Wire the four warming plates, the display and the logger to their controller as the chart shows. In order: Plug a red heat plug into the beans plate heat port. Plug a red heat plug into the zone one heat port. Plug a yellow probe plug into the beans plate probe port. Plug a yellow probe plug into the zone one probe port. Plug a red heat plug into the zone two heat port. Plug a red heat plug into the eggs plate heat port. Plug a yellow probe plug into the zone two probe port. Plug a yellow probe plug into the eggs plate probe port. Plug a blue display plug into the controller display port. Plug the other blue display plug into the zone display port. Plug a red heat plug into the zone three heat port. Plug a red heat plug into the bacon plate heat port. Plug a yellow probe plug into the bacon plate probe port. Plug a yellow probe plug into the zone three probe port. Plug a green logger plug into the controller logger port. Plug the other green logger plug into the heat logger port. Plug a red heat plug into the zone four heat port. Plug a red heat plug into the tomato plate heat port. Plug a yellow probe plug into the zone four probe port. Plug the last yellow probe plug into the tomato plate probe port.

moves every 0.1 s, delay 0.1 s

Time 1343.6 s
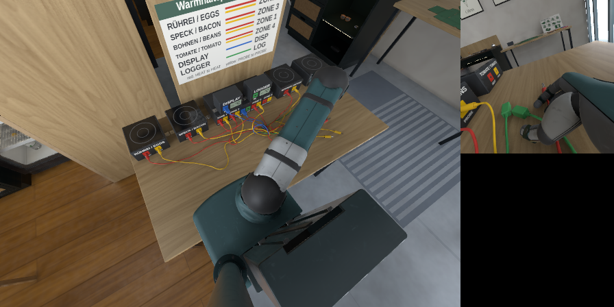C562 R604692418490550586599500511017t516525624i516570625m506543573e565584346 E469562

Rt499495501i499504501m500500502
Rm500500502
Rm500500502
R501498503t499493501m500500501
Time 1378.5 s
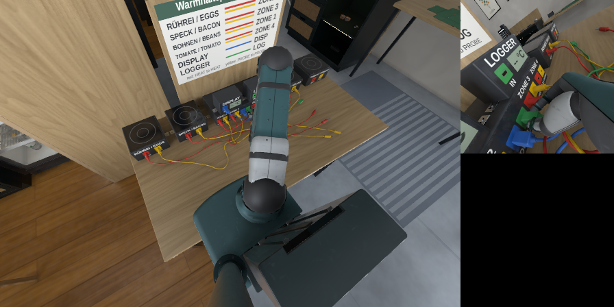C562 R526685413449533579586515549002t510535625i516559627m506545563e528578358 E469562

hold
hold
R496501505
R498500502501500500500i507462481m500500499
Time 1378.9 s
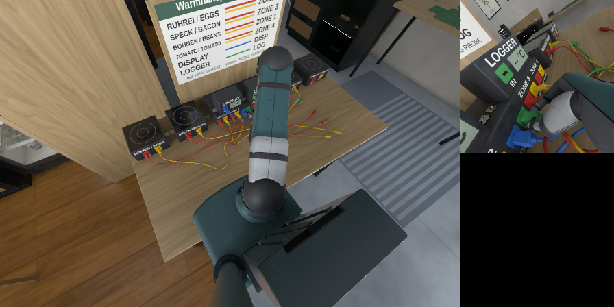C562 R526684413449533579586515549002t510535625i516559627m506545563e528578358 E469562

R498501502t507527489i505471487m500500502
R497501502t505509496i501490495m500498506
Rt504497499i499504498m500500507
R497500502t504495499i499506498m500499506
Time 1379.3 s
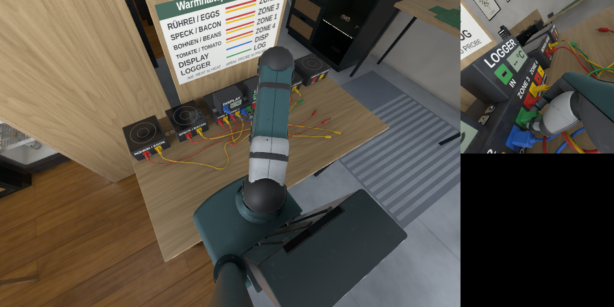C562 R527684413449532580586515549003t511533624i516560627m507543566e529578358 E469562

Rt505495500m500500504
R499500502i500504499m499500505
Rt504494501m499500506
R499501502t501495501i499504500m499501506
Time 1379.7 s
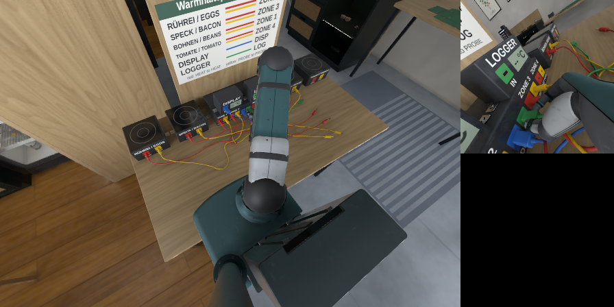C562 R527684413449532580586515549006t516531623i515563624m507543571e529578358 E469562

Rt499502500i500501500m500501503
Rt498511497i501493498m500501499
Rt499521494i502484495m500500497
Rt501522492i503480493m500500497
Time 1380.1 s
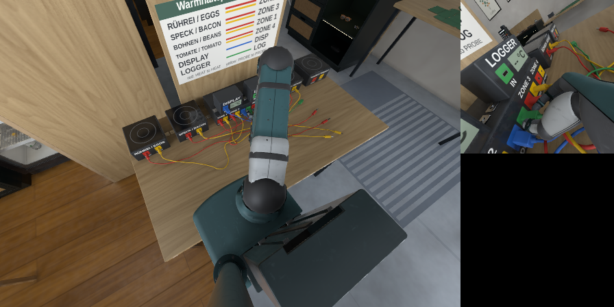C562 R527684413449532580586515549005t517532623i516562624m506542573e529578358 E469562

Rt501519493i503483494m500500497
Rt501518494i502485495m500500497
Rt501514496i502489497m500500497
Rt500510497i501493498m500500497
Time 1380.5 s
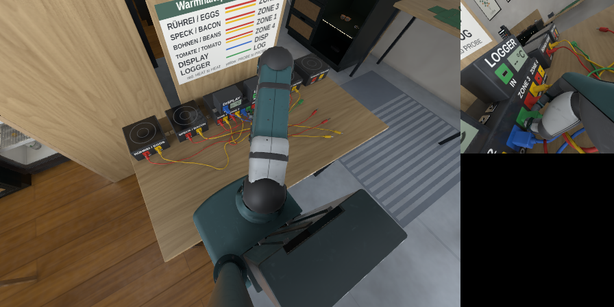C562 R527684413449532580586515549003t516533623i516560624m506542568e529578358 E469562

Rt500508498i501494499m500500497
Rt500506499i501496499
R499500501t500506499
Rt500501500i500500499m500500502
R500500500t499496500i499505500m500500504
Rt499494500i499506501m500501508
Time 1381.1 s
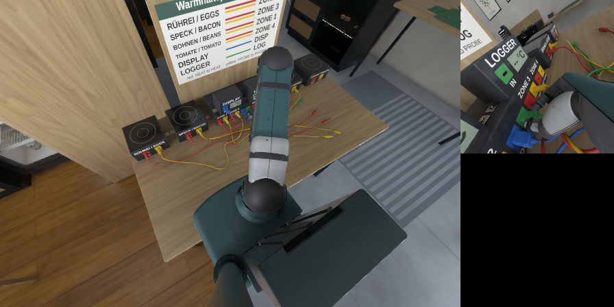C562 R527684413449532580586515549004t516532624i516561624m506542566e529578358 E469562

Rt499494500i499506501m500502507
Rt499493500i499507501m500502506
Rt499493501i499507501m500501504
Rt499495501i499505501m499502504
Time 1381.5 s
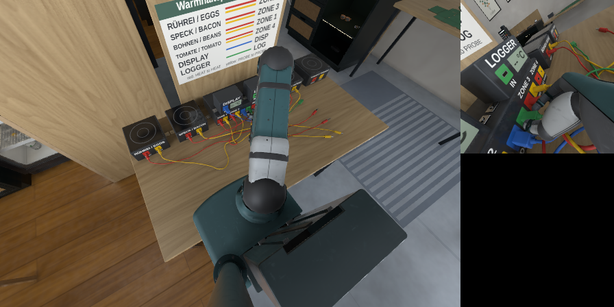C562 R527684412449532580586515549009t516530624i516564625m507543573e529578358 E469562

R500497500500500500500t499501500i500501500m500501501
R501491498t500507499i501495499m500501499
R504484497500501500500t500506499i501495499
R507481495500502500500t500501500i500499500
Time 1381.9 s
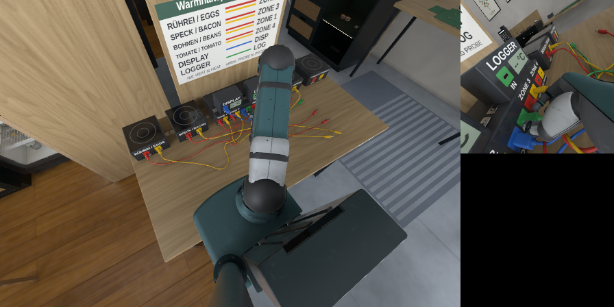C562 R527682411450532580586515548007t516532623i516563624m507544574e529574355 E469562

R514479495500503500500t499495501i499505501m500500501
R524476497500505500500t499494501
R533479498499506498500t499491501i499508501
R540486500498507495500
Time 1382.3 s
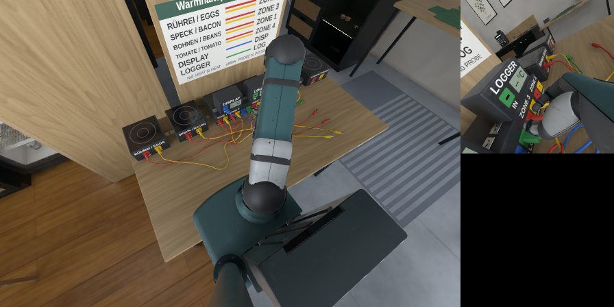C562 R534673410454532583589515544010t515529624i516565625m507544574e532566350 E469562

R545491503496507493500t500495500
R548495505495506492500
R549497505495506492500
R550498505495506493500
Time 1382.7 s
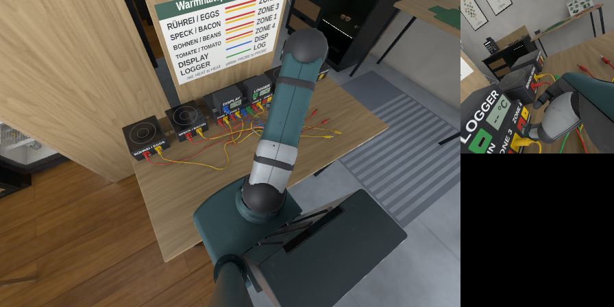C562 R556669412467542585594507533020t515522624i515571626m507544574e543560343 E469562

R551500507496506494500
R550502509497506495500
R549505511497506497500
R549508512498506498500
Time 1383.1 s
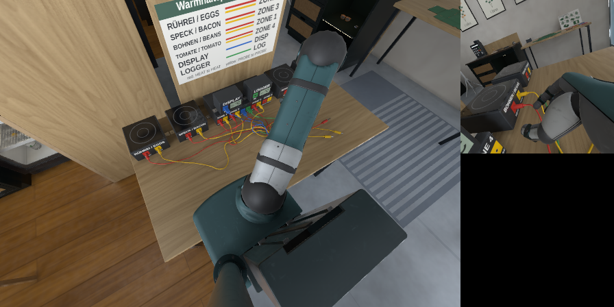C562 R577669416478549584597501524020t515522624i515571626m507544574e551562341 E469562

R548510513500506499500
R547511514500506500500
R541514512500505500500
R532519508500504500500
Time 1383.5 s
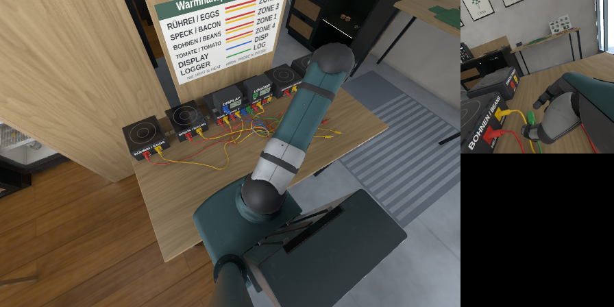C562 R595673421486550585599500517020t515522624i515571626m507544574e557568342 E469562

R522522505500503500500
R512522502
R505516499
hold
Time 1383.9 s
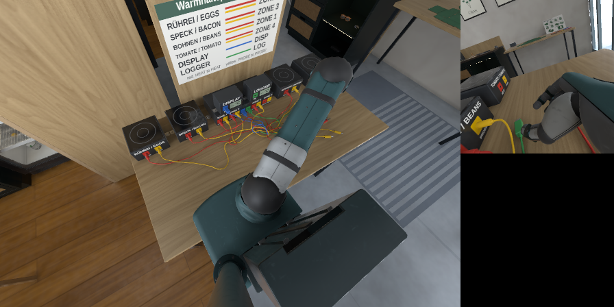C562 R605682424489550586599500513020t515522624i515571626m507544574e563578345 E469562

R500501499
R500500500
Ri500501500
R500503503t500496500i500504500
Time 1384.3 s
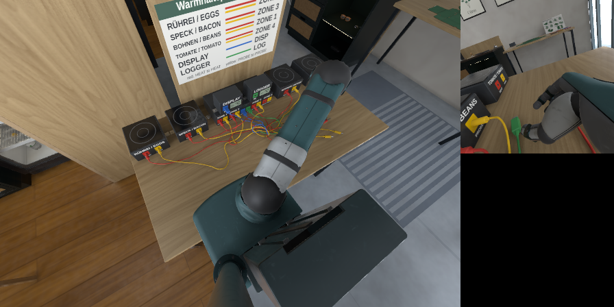C562 R606684424489550586599500512020t515522624i515571626m507544574e563580345 E469562

R500509507500499500500
R499512511
R499512513500499500500
R499508514500499500500
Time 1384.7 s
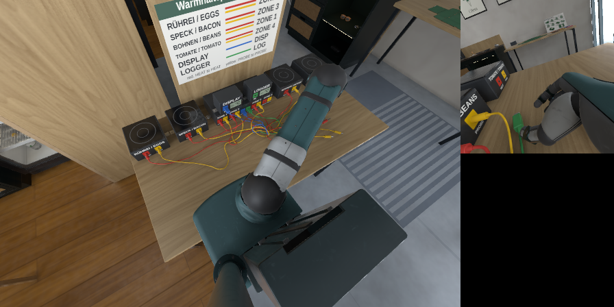C562 R605688428488550586599500514025t515519624i515575626m507544574e563583347 E469562

R498506513500498500500
R498504512
R498504511500499500500
R499504509500499500500
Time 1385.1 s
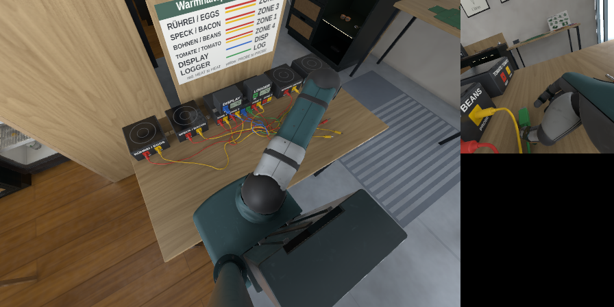C562 R604690434486550585599500516026t515518624i515575626m507544574e563588349 E469562

R499505508500499500500
R499504506
R500503502t499501500
hold
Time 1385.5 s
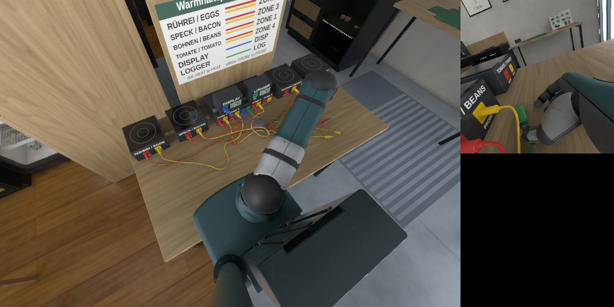C562 R604692437485550585599500517026t517519624i515575626m507544574e562590351 E469562

Rt498505500i500494500
R501502500
Ri500494500
Rt498505500i500493500
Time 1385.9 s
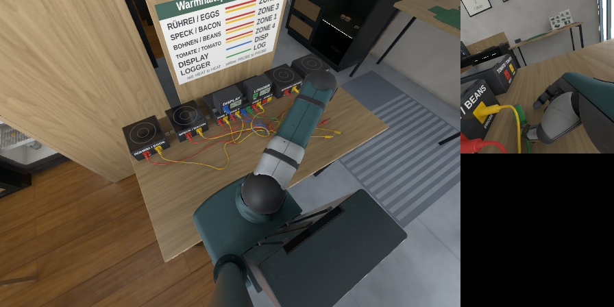C562 R604692437485550585599500517021t517521624i515570626m507544574e562590351 E469562

Ri500494500
Rt498505500i500493500
Rt498506500i500493500
Rt497506499i500493499
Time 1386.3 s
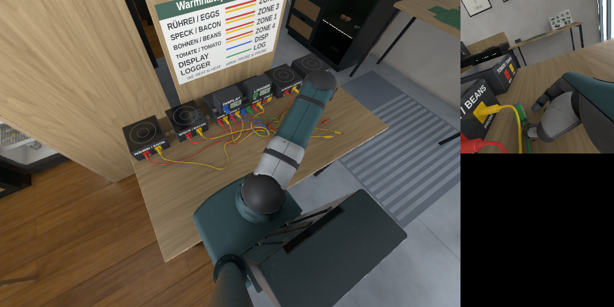C562 R604692437485550585599500517016t518523625i516564626m507544574e562590351 E469562

Rt498507499i501492499
Rt498507499i501493499
Rt497506500
Rt497506500i500496500
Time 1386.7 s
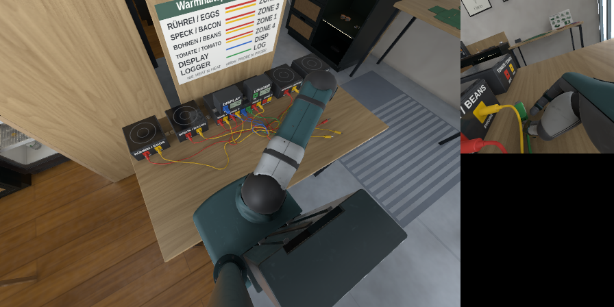C562 R604692437485550585599500517007t518527625i516555625m507544574e562591351 E469562

Rt497506499i500496500
Rt497508499
Rt497508499i501496499
Rt497502500i501496499
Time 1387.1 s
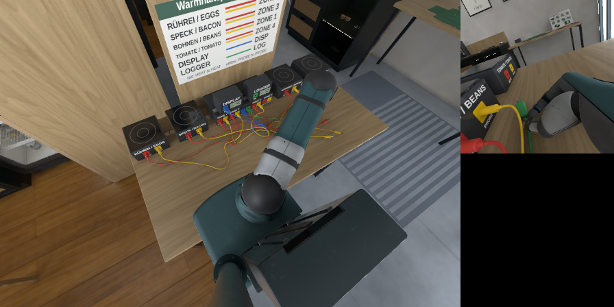C562 R604692437485550585599500517001t519531625i517551625m507544574e562591351 E469562

hold
hold
Rt497506499i499500500
Rt498512497i501494498m500500498
Rt498520494i502486494m500500497
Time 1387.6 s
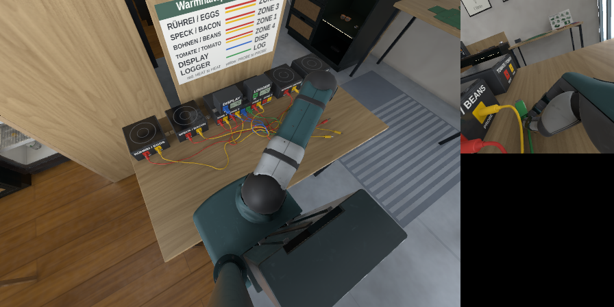C562 R604692437485550585599500517000t519533625i517548625m507544574e562591351 E469562

Rt498520493i503484493m500500497
Rt498520493i502484492m500500497
R501500499i501484492
R501497497t498514495i501492496m500500499
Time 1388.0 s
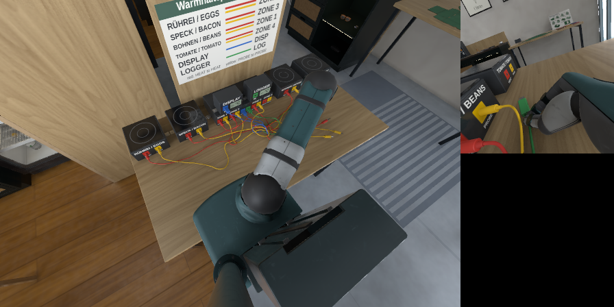C562 R604692437485550585599500517000t519537625i518546624m507544571e562591351 E469562

R502494495t497505498i499504500m500500503
R504494493500501500500t497486500i497520502m500500504
R505496492500501500500t498478500i498525501
R506497492500501500500i499524501
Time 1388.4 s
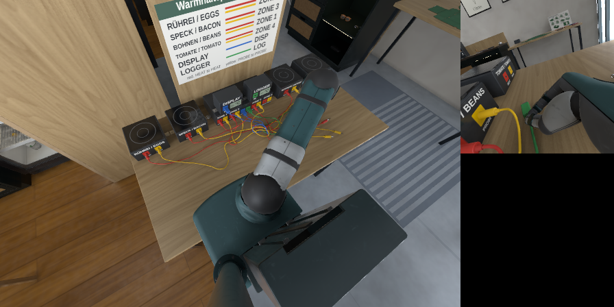C562 R605690435486550585599500516000t516537624i517553625m507544572e563588350 E469562

R506497491500502500500t500489500
R506497491
R505498492500501500500
R503500495500501500500
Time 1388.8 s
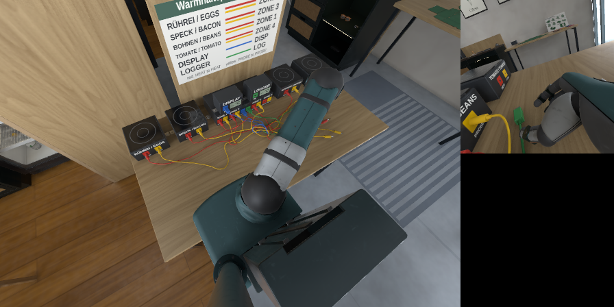C562 R607689431488550586599500514028t515517624i516577626m507544574e564586348 E469562

hold
hold
R500500501
R502499506
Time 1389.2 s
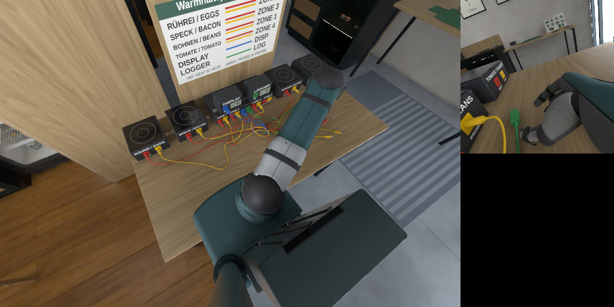C562 R608689430489550586599500513028t515517624i516577626m507544574e564586347 E469562

R503499512500499500500
R504500516
R504500517500499500500
R502500516500499500500
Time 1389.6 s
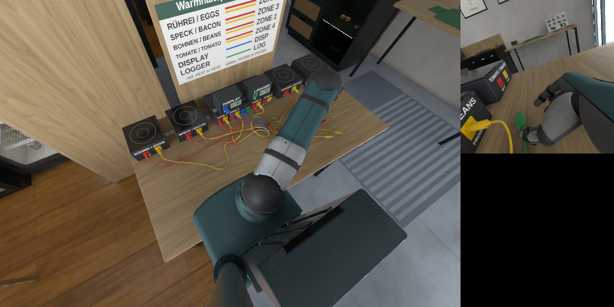C562 R610689435488550586599500514028t515517624i516577626m507544574e564588348 E469562

R500501514500499500500
R499502512500499500500
R499504510
R499508506500499500500
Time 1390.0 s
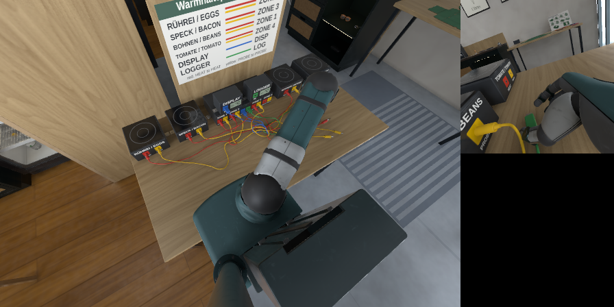C562 R609689441486550585599500516028t515517624i516577626m507544574e563591350 E469562

R500509503
hold
Ri499500499
Rt499500500
hold
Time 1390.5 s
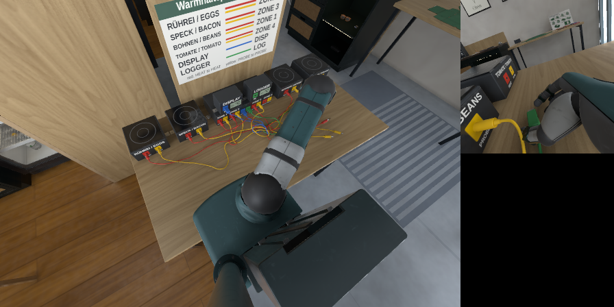C562 R609692443486550585599500516029t516517624i515577625m507544574e563595351 E469562

R500501499
R499499498
R497497496t499501500
R494497494t499505500i500496500
R492499493t500508499i501493499m500500497
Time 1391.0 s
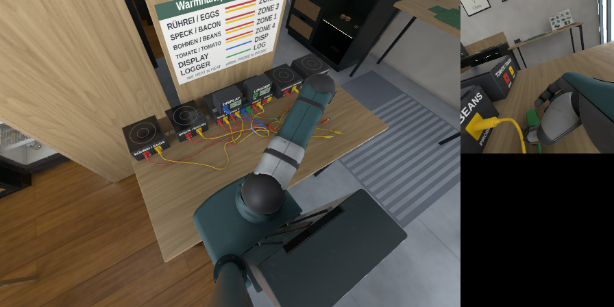C562 R608691441486550585599500516028t515517624i515577625m507544574e563593351 E469562

R496501496t500502500i500497500m500500501
R500503499t500502500i500498500m500500501
R501503500i500499501
R502502500t500502500i500498500
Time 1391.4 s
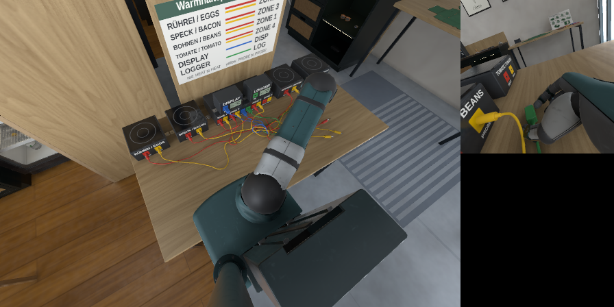C562 R607692440486550585599500516021t515522624i515573625m507544574e563592351 E469562

R502502499t500507499i501493499m500500497
R502502499t500511498i501490498
R501501498m500500497
R501501497500500500500t499508498i500494499m500500497
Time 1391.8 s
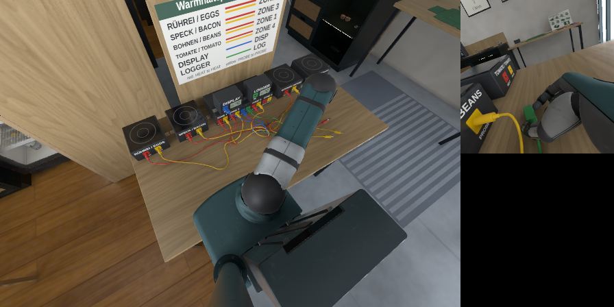C562 R608692440486550585599500516014t517527624i516567624m507544572e563593351 E469562

R501500497t499502500i500499500m500500497
R501500497500500500500t498500501i499502501m500500497
R501500497m500500497
R500501496500500500500t499500500i500501500
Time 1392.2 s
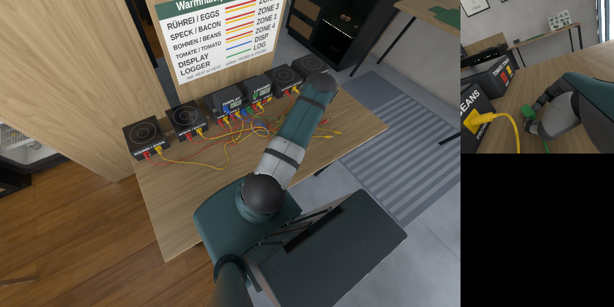C562 R608692438487550586599500515008t517530624i516564624m507544568e564592350 E469562

R500501495t499502499i500499500
R499501495t499505499i500495499m500501498
R499501497500500500500t499506499i500494499
Rt499506499i500494499m500501498
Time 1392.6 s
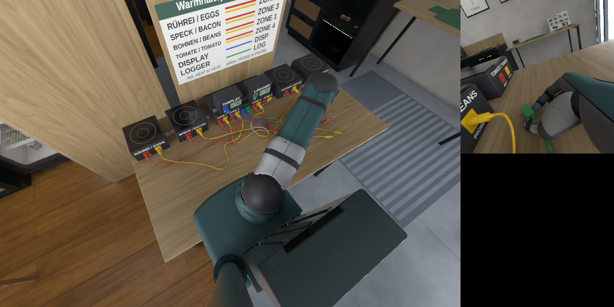C562 R608692437487550586599500515007t517532623i516563624m507544566e564592350 E469562

Rt500506499i501494499m500500498
Rt500507498i501493498
Rm500500499
R499499497t499507498
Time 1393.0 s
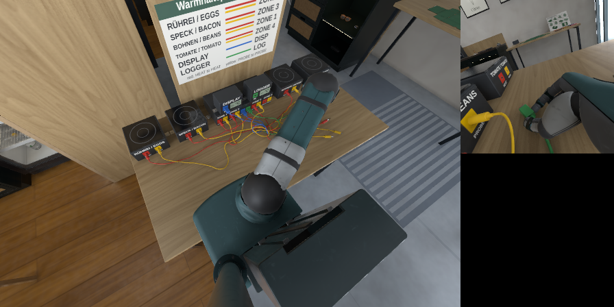C562 R608692436487550586599500515004t517534624i516561624m507545563e564592350 E469562

R498498494
R496498491500500500500t499505499i500496499
R494498489t500501500i500499500
R493499487m500500502
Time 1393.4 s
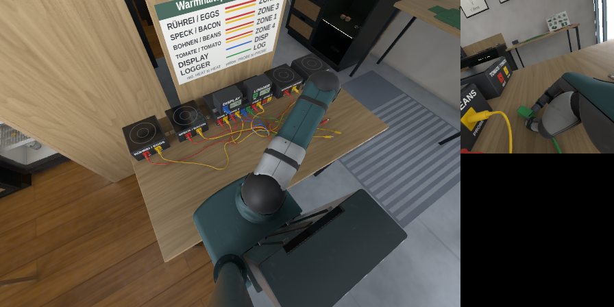C562 R607692434487550586599500515003t516535623i516560624m507545563e564590349 E469562

R493500487t500501500i500499500m500500503
R492500489
R492500491
Ri500498500m500500501
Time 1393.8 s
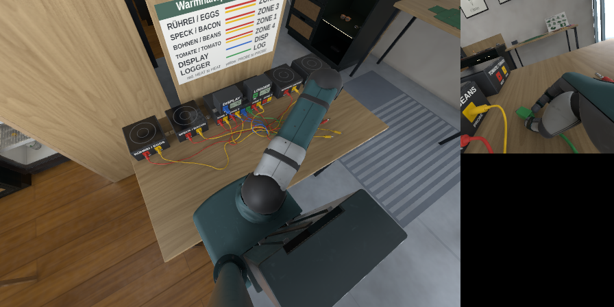C562 R604691428488550586599500514003t516535624i516561624m507545565e564587348 E469562

R498501499
Rt500497500i500502500m499500502
Rt499492501i499507501
Rt499489501i499510501m500498505
